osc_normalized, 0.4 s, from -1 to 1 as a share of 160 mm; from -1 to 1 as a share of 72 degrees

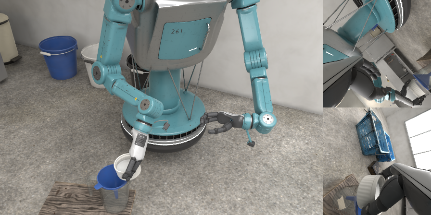R 497 -335 424, -17 -39 -90, 91 -41 0, 82, tips 15 -3 124, 21 95 127, 5 92 126. L 466 -17 485, 17 -98 -3, 98 17 -4, 34, tips 15 -22 125, 21 -71 125, 5 -72 125. Camera 1203 -507 1201, -75 31 -59, 37 93 2

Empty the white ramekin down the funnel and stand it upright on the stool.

[0.004, -0.004, 0.017, 0.047, -0.030, 0.000, -0.39, 0.000, 0.000, 0.000, 0.000, 0.000, 0.000, 0.000, 0.000, 0.000, 0.000, 0.000, 0.000, 0.000, 0.000, 0.000, 0.28, 0.000, 0.000, 0.000, 0.000, 0.000, 0.000, 0.000, 0.000, 0.000]
